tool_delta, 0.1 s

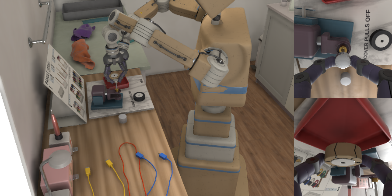R -203 836 1382, -31 76 -57, 88 0 -47, 52, tips 0 -34 145, 0 34 146. L -178 770 1230, 0 100 0, 98 0 20, 18, tips 0 17 145, 0 -17 146. Base. Camera 1711, -2 58 81, 100 4 0

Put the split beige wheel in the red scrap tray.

R514497514500500499485t500517496i500474493 L500500500500500500485t500479490i500530485 B500500500
